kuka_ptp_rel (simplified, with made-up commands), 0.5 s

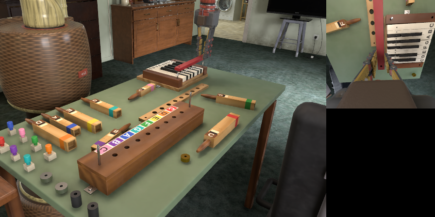R joints -20 33 32 69 3 47 124, 663 241 148, -1 3 -100, -96 27 2, 23. Torso joints 265. Base. Camera 925 -950 468, -31 84 -44, 93 36 3

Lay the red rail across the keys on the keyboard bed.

PTP_REL {A1 -5.39, A2 2.73, A3 0.36, A4 -1.31, A5 0.79, A6 -1.84, A7 4.79}
GRIP(13.5)
